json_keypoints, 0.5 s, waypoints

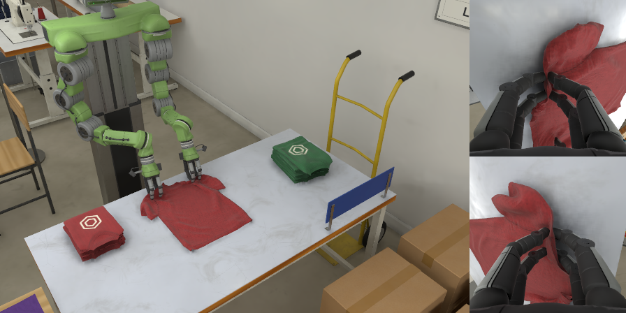R 464 -75 24, 40 -7 -92, -91 11 -40, 0, tips 20 -3 148, 18 11 148, -18 8 148, -18 -7 147. L 462 132 25, 41 -5 -91, 91 -9 41, 0, tips 19 5 147, 18 -10 146, -18 -8 147, -18 8 148. Base. Camera 1957 -712 1322, -67 48 -57, 59 81 -1
{"right": {"points": [416.2, -67.3, 134.3, 473.0, -76.3, 28.5, 454.8, -74.2, 20.5], "thumb": [19.7, -3.4, 147.6], "index": [18.4, 11.4, 148.1], "middle": [-18.4, 7.5, 148.0], "ring": [-18.4, -7.1, 147.4]}, "left": {"points": [412.9, 138.1, 134.2, 470.8, 131.1, 28.8, 452.6, 132.9, 20.6], "thumb": [18.7, 4.7, 146.9], "index": [18.4, -10.2, 145.8], "middle": [-18.4, -8.2, 146.7], "ring": [-18.4, 7.8, 148.3]}, "base": [0.0, 0.0, 0.000]}

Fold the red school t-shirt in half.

{"right": {"points": [415.1, -68.7, 134.8, 471.7, -78.2, 28.9, 453.5, -75.9, 20.8], "thumb": [17.9, 30.2, 123.8], "index": [18.4, -36.0, 112.2], "middle": [-18.4, -38.1, 111.5], "ring": [-18.4, 38.0, 111.4]}, "left": {"points": [411.7, 152.7, 134.2, 468.4, 144.2, 28.3, 450.2, 146.5, 20.3], "thumb": [18.8, -27.8, 123.6], "index": [18.4, 32.6, 114.7], "middle": [-18.4, 35.6, 113.7], "ring": [-18.4, -38.8, 110.5]}, "base": [-0.1, 0.2, 0.000]}
